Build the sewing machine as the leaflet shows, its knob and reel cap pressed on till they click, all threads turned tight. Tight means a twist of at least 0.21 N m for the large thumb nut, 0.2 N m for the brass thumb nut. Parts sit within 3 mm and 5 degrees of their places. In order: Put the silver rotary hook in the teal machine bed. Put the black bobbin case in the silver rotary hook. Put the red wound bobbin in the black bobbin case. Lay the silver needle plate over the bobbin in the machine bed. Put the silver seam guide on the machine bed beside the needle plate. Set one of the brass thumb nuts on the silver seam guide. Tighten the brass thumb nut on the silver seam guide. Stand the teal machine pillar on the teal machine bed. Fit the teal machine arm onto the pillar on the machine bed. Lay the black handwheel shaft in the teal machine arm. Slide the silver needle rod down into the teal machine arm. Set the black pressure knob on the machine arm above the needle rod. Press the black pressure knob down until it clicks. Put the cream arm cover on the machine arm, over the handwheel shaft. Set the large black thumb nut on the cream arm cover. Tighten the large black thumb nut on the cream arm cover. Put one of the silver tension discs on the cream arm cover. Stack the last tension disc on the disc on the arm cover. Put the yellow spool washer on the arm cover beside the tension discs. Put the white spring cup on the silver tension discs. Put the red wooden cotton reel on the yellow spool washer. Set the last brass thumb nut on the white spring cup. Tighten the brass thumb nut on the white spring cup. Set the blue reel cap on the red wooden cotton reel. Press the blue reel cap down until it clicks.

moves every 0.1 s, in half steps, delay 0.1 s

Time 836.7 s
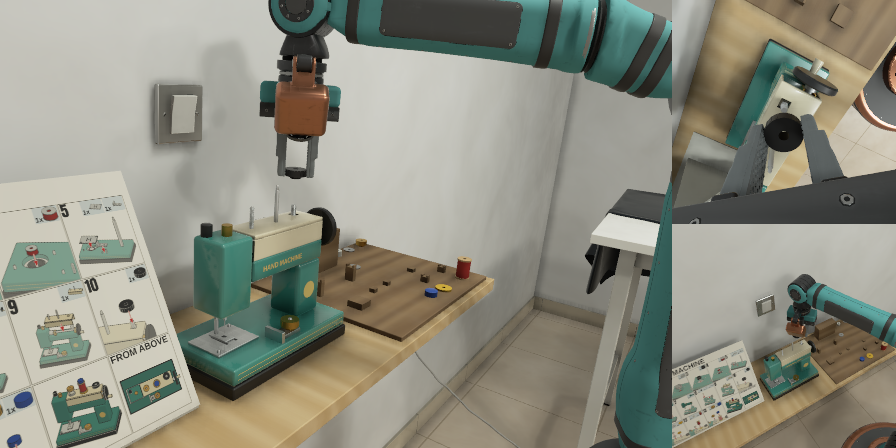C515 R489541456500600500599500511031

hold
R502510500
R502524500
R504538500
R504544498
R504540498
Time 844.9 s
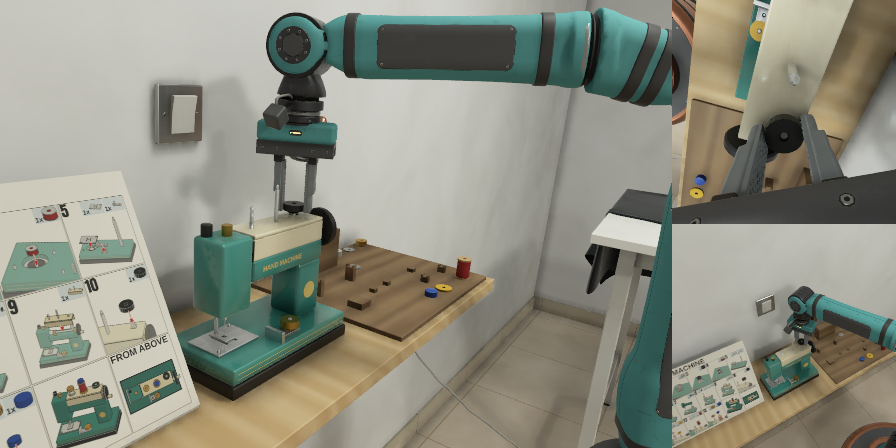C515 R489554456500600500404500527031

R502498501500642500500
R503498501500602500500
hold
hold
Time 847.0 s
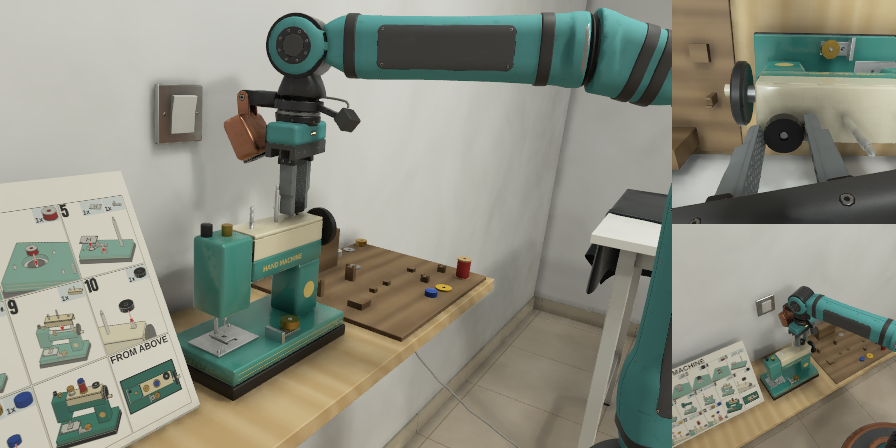C515 R489554456500600500487500401036

R504498500500352500500
R504498501500350502500
R504498502499350502500
R503498499500352500500
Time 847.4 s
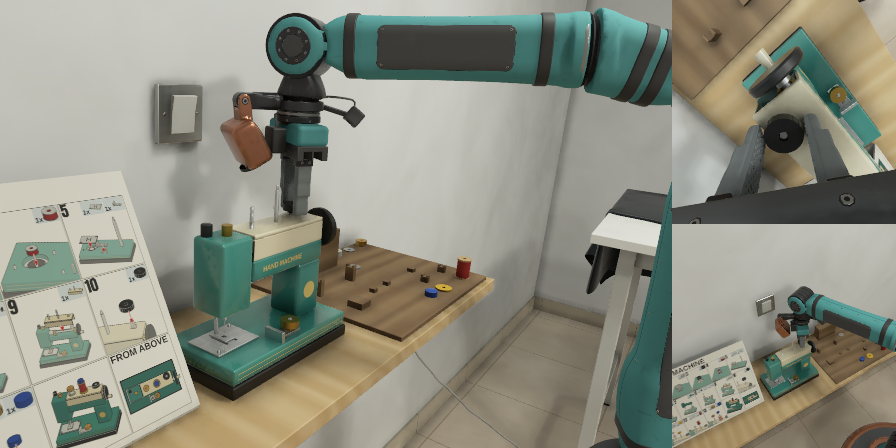C515 R489554456500600500556500417036

R501498499500352500500
R502498499500360500500
R502496499500398500500
R502496502500450500487
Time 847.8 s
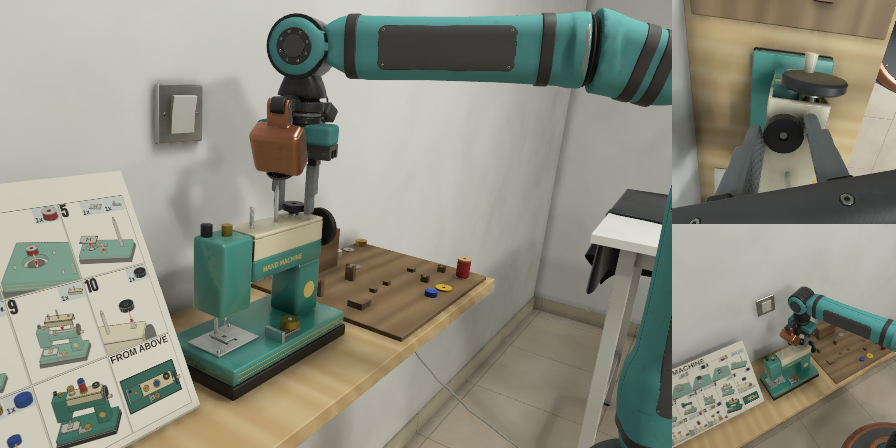C515 R489554456500600500600500495036

R502498500500524500500
R502498500500586500500
R502498500500626500500
R502498500500642500492
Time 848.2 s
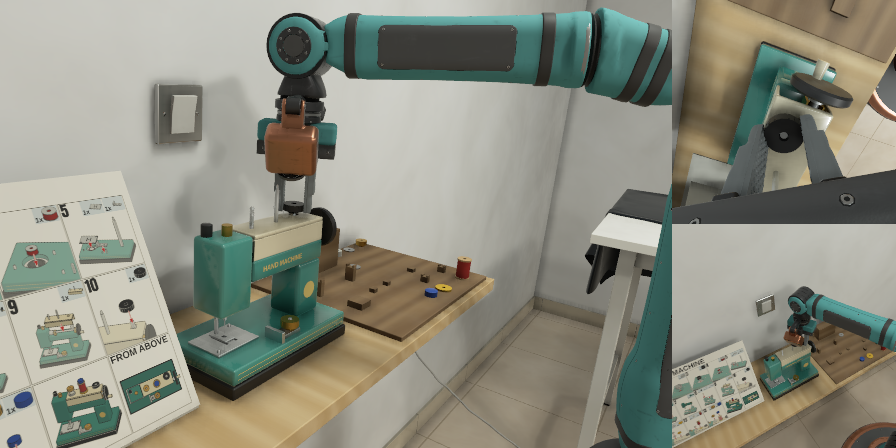C515 R489554456500600500598500482030

R502498501500646500500
R503498501500648500500
R503498500500648500500
R503498500500648500500
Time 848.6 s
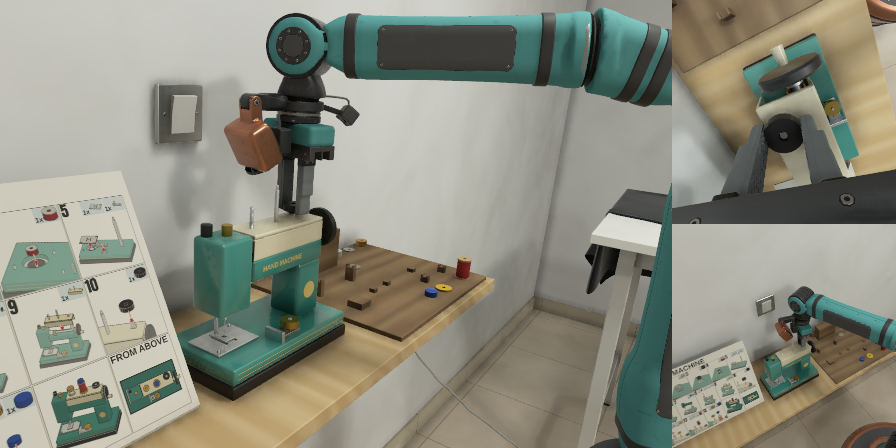C515 R489554456500600500553500416030

R503498499500648500500
R502498500500648500500
R504498500500650500500
R502498500500650500500
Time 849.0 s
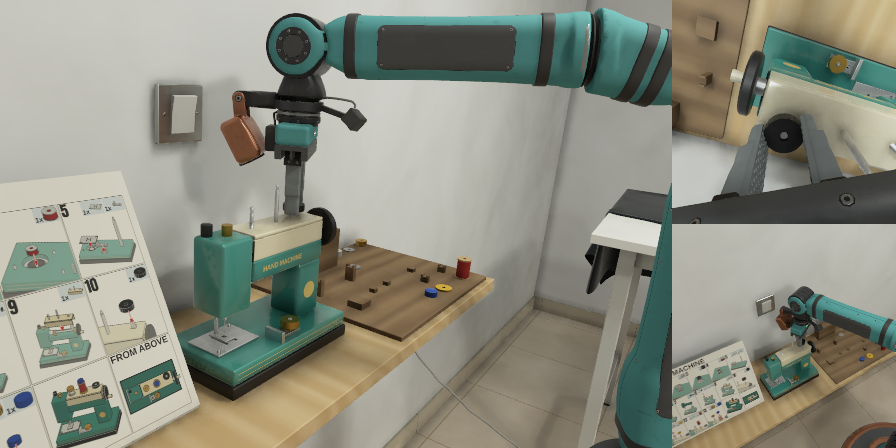C515 R489554456500600500483500401030

R503498501500648500500
R503498501500648500500
R503498500500648500500
R503498499500648500500
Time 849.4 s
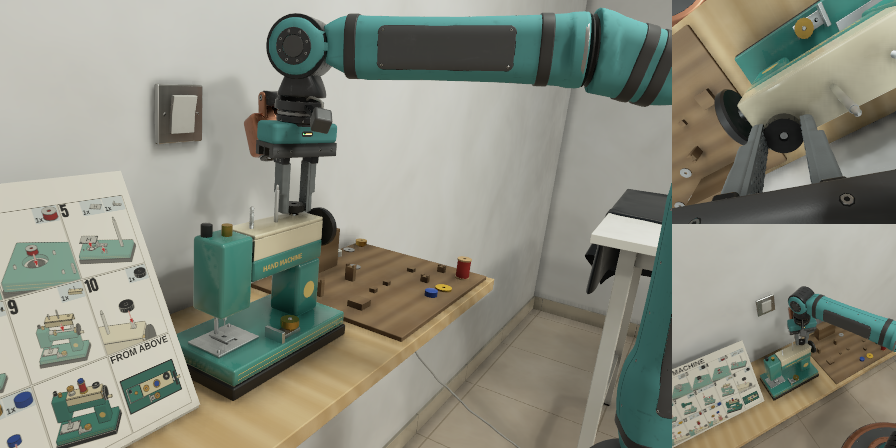C515 R489554456500600500410500456030

R502498501500648500500
R502498500500648500500
R502498500500650500500
R502498499500642500500
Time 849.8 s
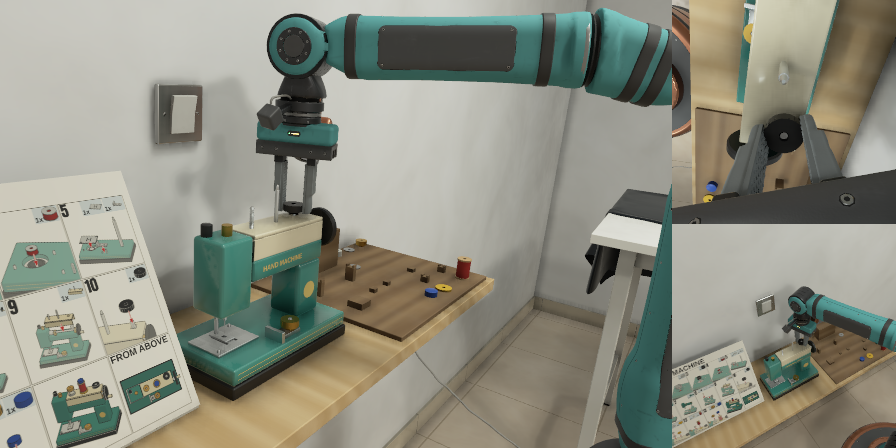C515 R489554456500600500407500537030

R503498501500602500500
R503498500500556500500
hold
hold
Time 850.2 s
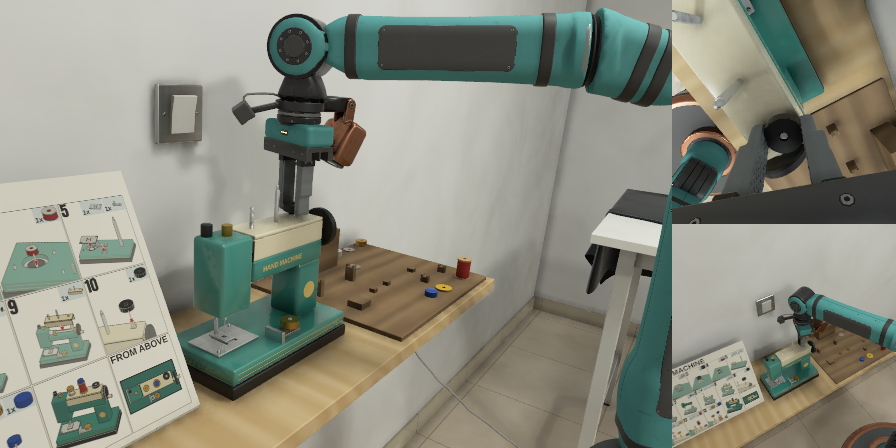C515 R489554456500600500439500580030

R503498500500502500500
hold
hold
R503498500500454500510
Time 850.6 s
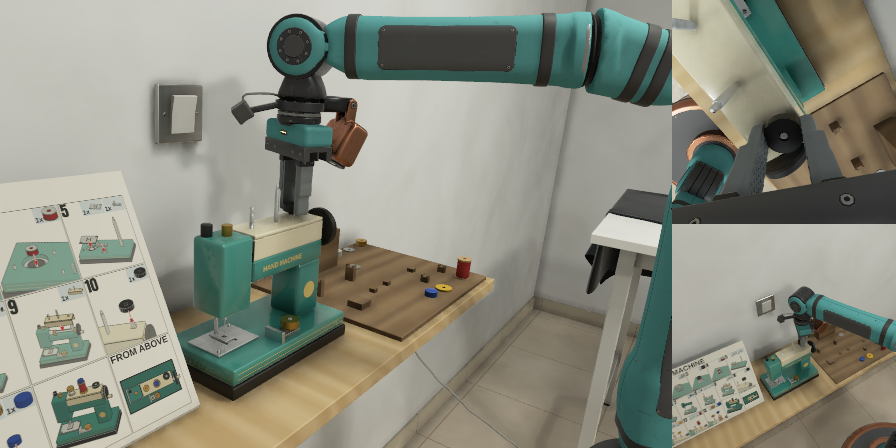C515 R489554456500600500441500580030

R503498500500408500506
R503498500500370500500
R503498500500356500500
R503496501500352500500
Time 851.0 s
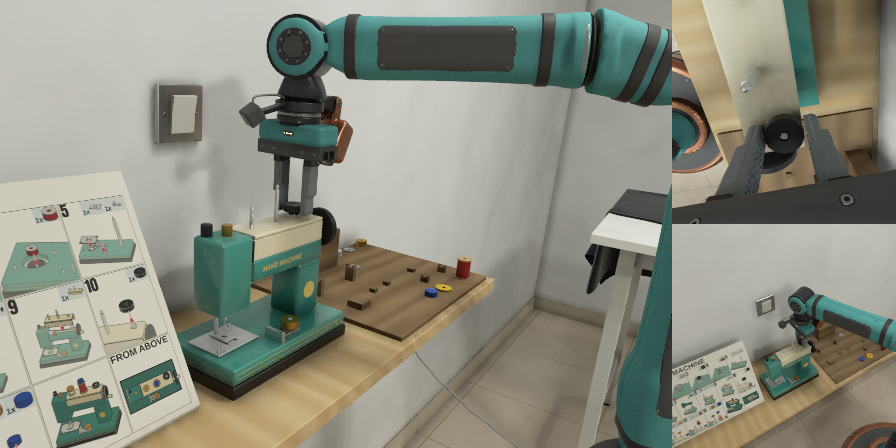C515 R489554456500600500410500543036

R503496501500352500500
R502496500500352502500
R502498500500352502500
R502498499499352502500
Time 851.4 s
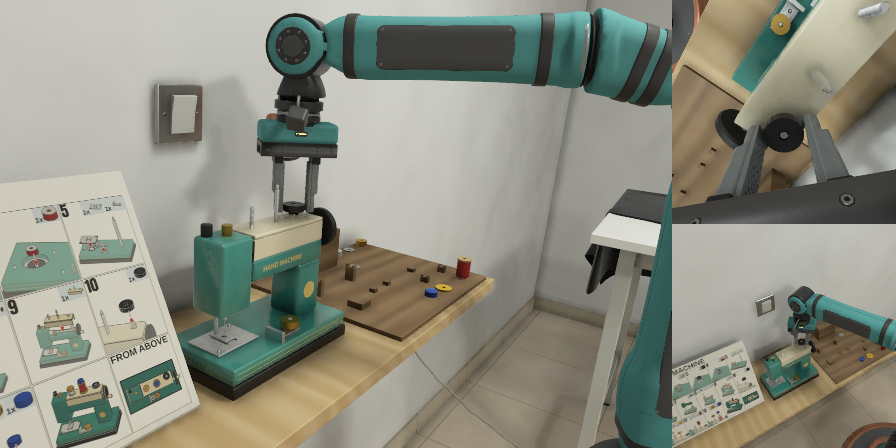C515 R489554456500600500408500462036

R503498499500352500500
R503498500500352500500
R503498500500352500500
R503498501500352500500
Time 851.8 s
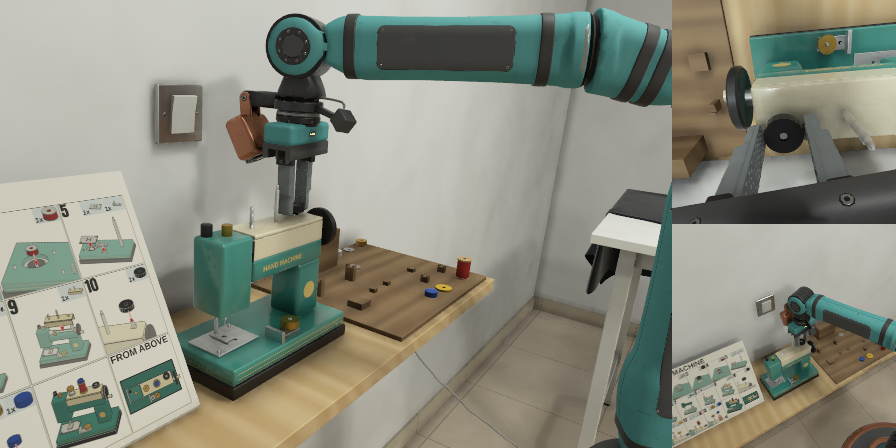C515 R489554456500600500477500403036

R502496501500352500500
R502496500500352502500
R502496500498352502500
R503498499498352499500
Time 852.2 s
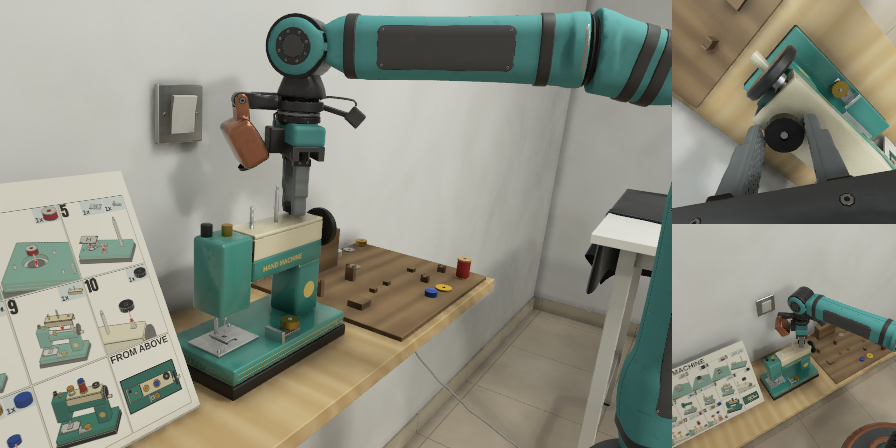C515 R489554456500600501548501412036

R503498499500352500500
R503498500500352500500
R503496501500358500500
R503496501500398500500
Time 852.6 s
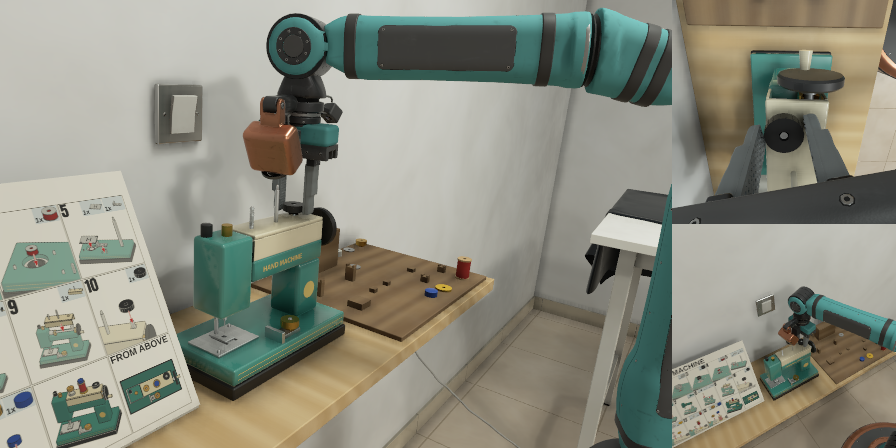C515 R489554456500600500599500486036

R502498500500450500488
R502498500500524500500
R504498500500586500500
R504498500500626500500
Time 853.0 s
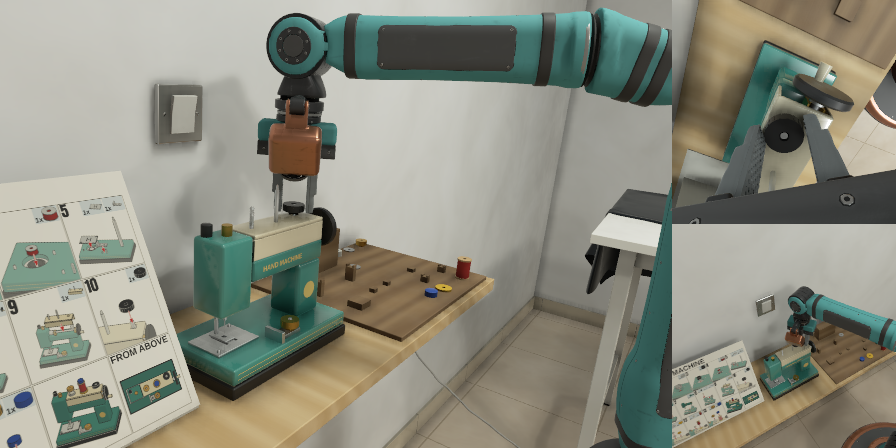C515 R489554456500600500600500491033

R504498500500642500500
R502498499500646500500
R502498499500648500500
R503498500500648500492
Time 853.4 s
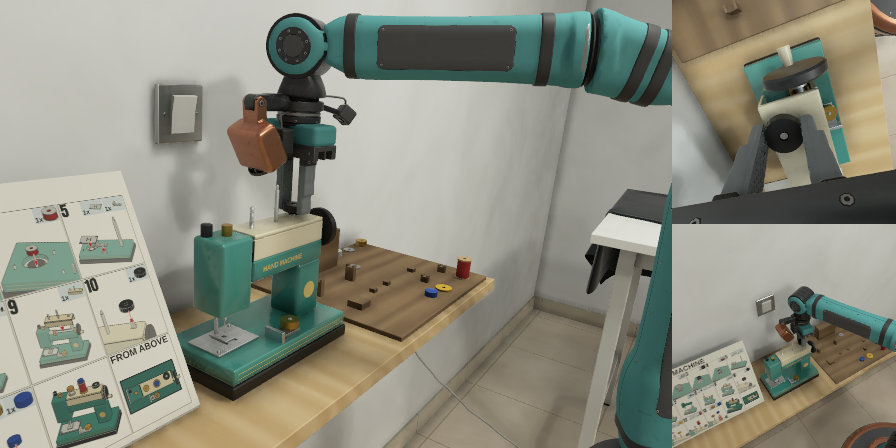C515 R489554456500600500562500421030

R503498500500648500500
R503498499500648500500
R502498500500648500500
R502498500500648500500
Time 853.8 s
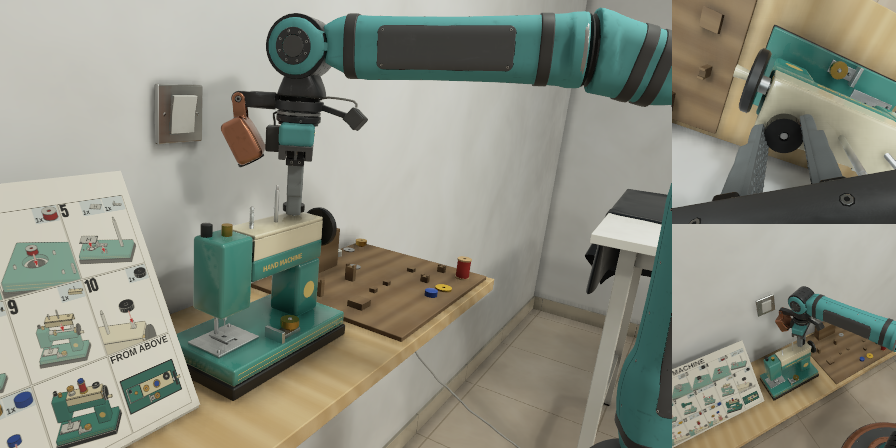C515 R489554456500600500483500401029

R502498500500648500500
R503498501502648499500
R503498501502650499500
R503498500501650499500
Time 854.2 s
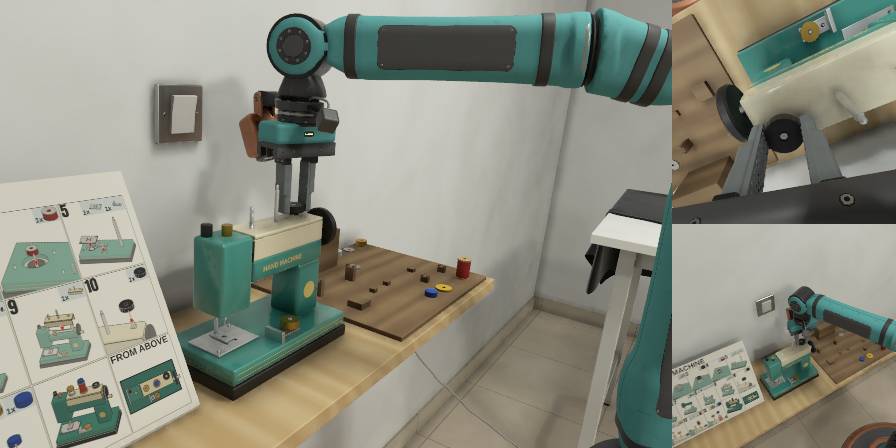C515 R489554456500600499422500438029

R502498501501648498500
R502498501501648498500
R502498500500648498500
R502498500500648500500
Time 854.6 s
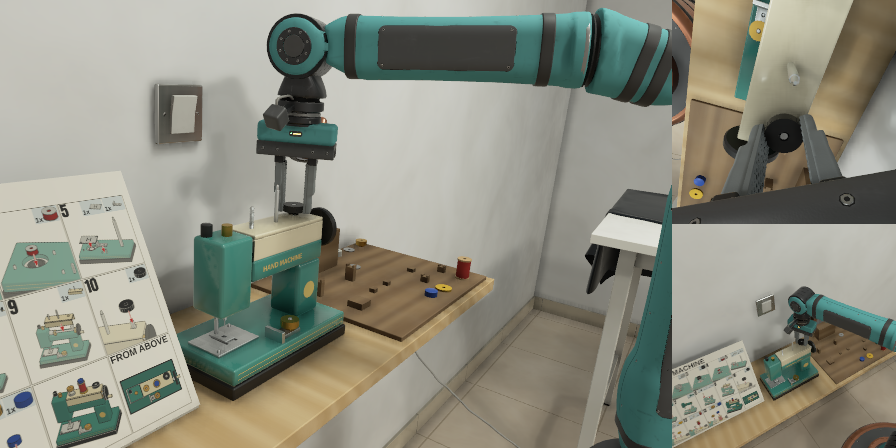C515 R489554456500600500401500517029

R502498501500640500500
R503498501500602500500
R503498500500558500500
hold
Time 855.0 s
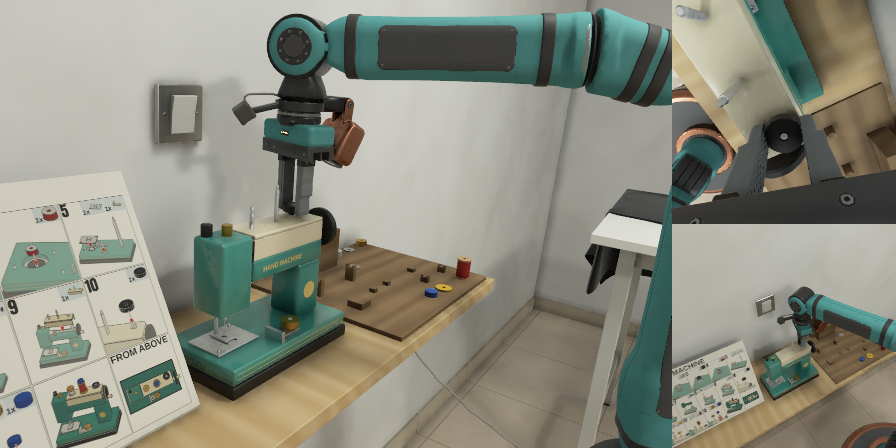C515 R489554456500600500436500577029

hold
hold
hold
R504498501500454500510
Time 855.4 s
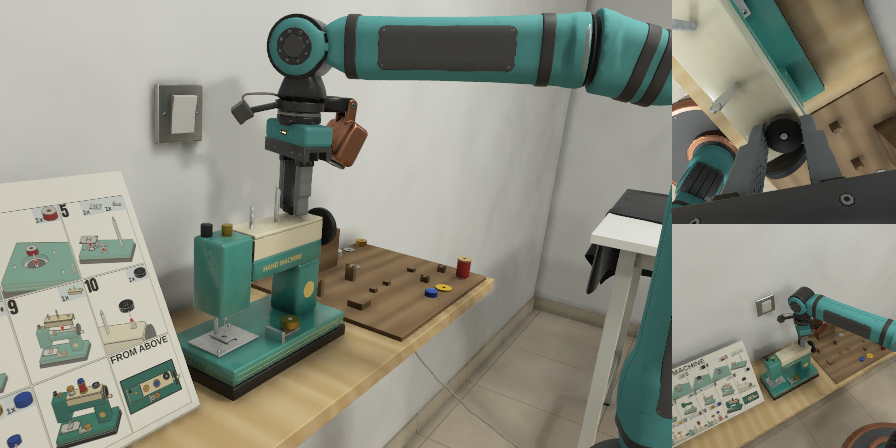C515 R489554456500600500441500581029

R504498501500406500507
R503498500500370500500
R503498500500356500500
R502498499500354500500
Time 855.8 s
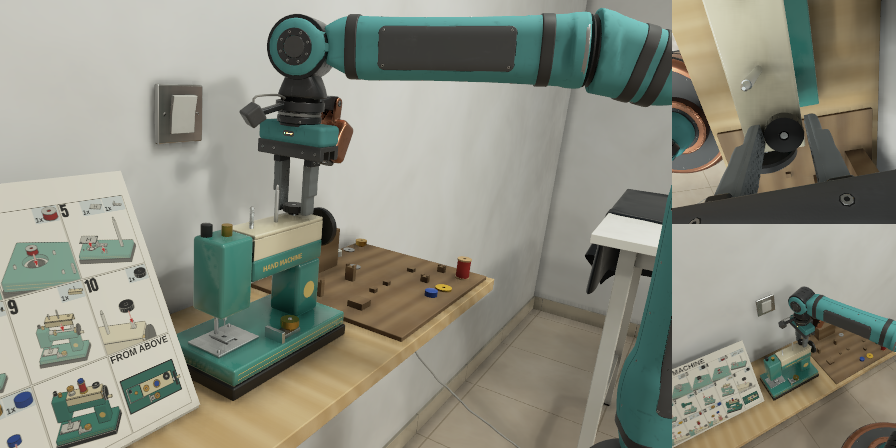C515 R489554456500600500406500533036

R502498499500352500500
R502496500500352500500
R502496500500352502500
R502498501499352502500
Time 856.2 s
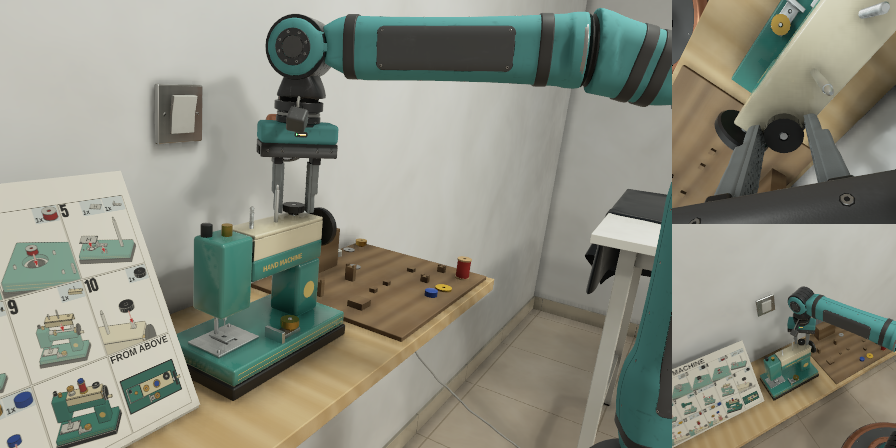C515 R489554456500600500412500452036

R503498499499352502500
R503498500500352500500
R503498500500352500500
R503498501500352500500
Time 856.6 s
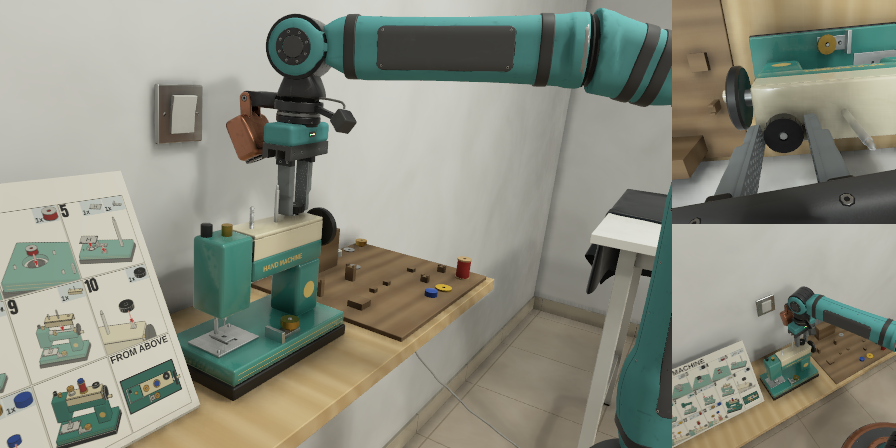C515 R489554456500600500476500403036

R502498501500352500500
R504498500500352502500
R502496500500352502500
R503496499499352502500
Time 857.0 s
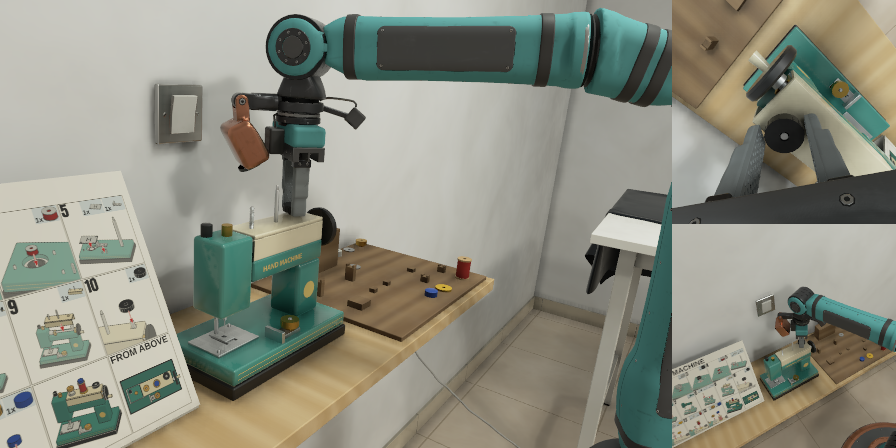C515 R489554456500600500556500417036

R503496499500352500500
R503498500500350500500
R503498501500358500500
R503498501500398500500
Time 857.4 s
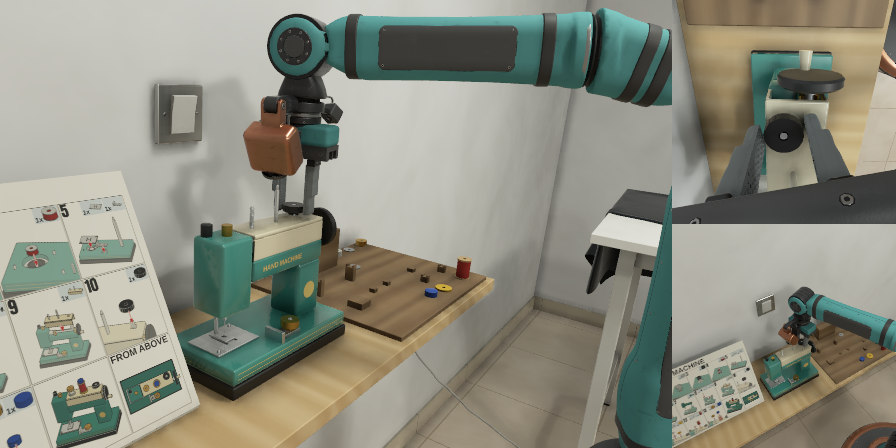C515 R489554456499600500599501486036

R502498500500452498487
R502498500500524498500
R502498498500586500500
R502498500500626500500
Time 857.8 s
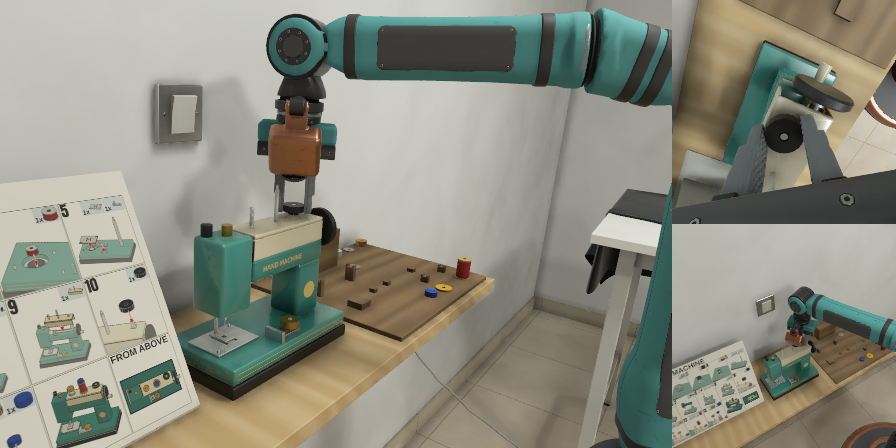C515 R489554456500600500600500499030

R502498500500642500500
R502498499500646500492
R502498499500648500500
R503498500500648500500
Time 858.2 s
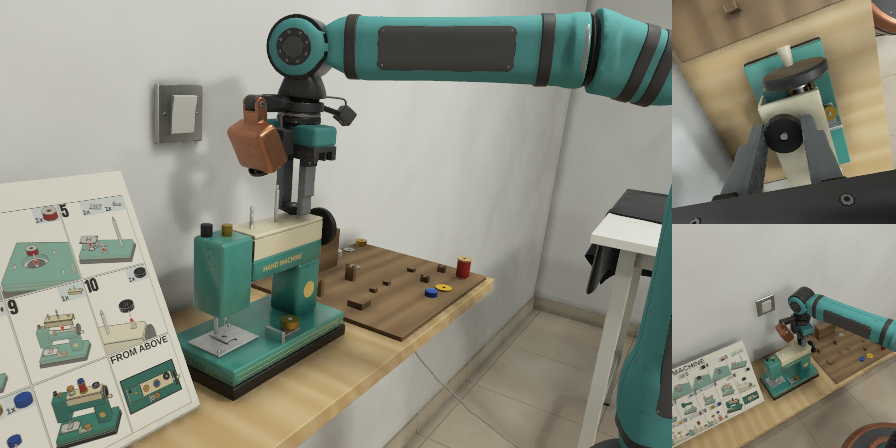C515 R489554456500600500562500422030

R503498500500648500500
R503498499500648500500
R502498500500648500500
R502498500500648500500
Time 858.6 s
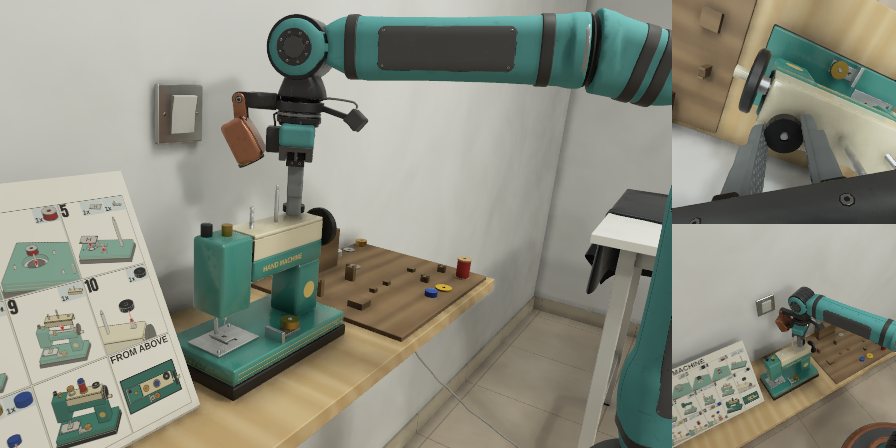C515 R489554456500600500494500400030

R502498500500648500500
R503498501500650500500
R503498501500650500500
R503498500500648500500
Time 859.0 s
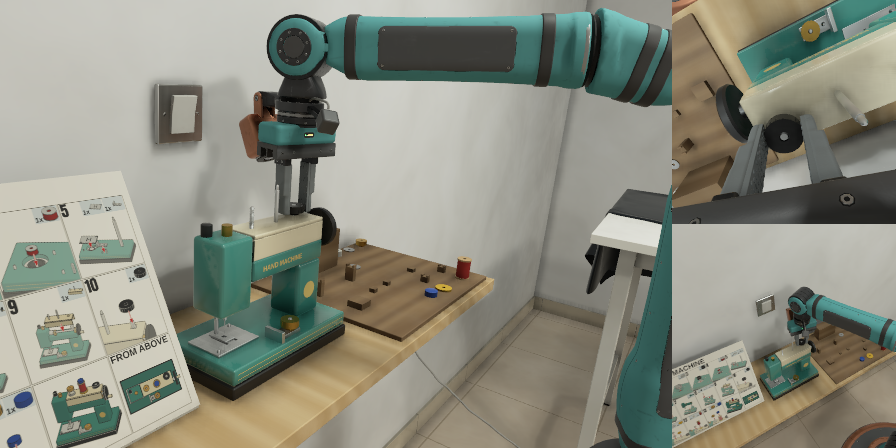C515 R489554456500600500415500447030

R502498501500648500500
R502498501500648500500
R502498500500648500500
R502498502500648500500
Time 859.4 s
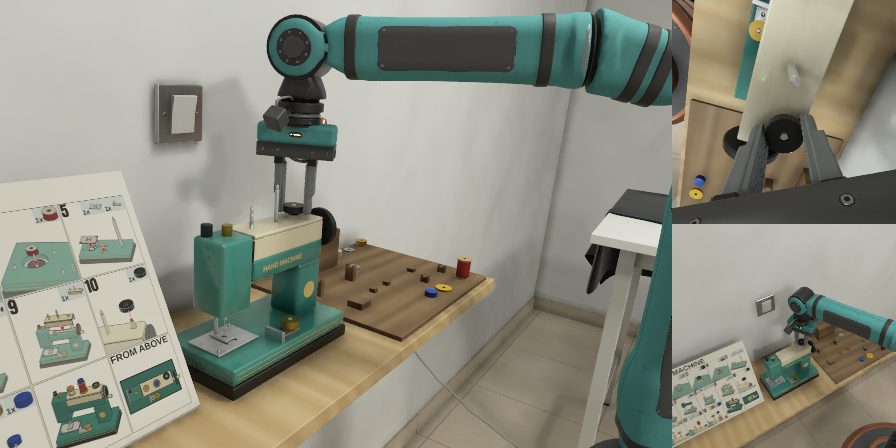C515 R489554456500600500401500517030

R502498501500642500500
R503498501500602500500
R503498500500558500500
hold
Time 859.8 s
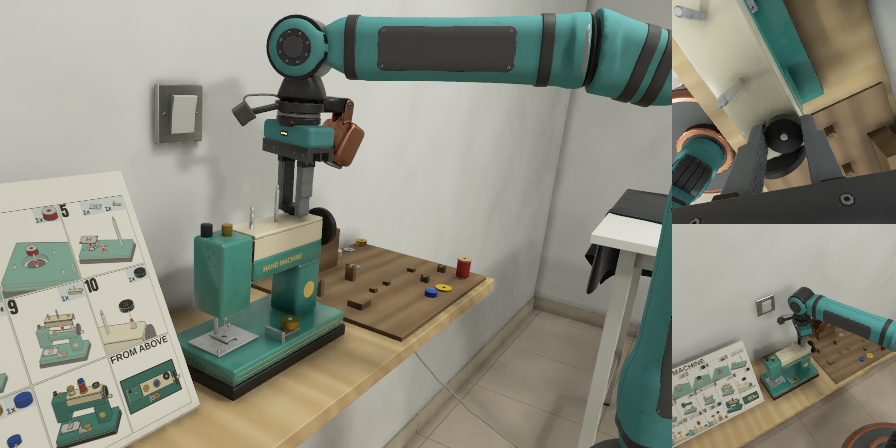C515 R489554456500600500436500577030

hold
hold
hold
R504498501500456500510
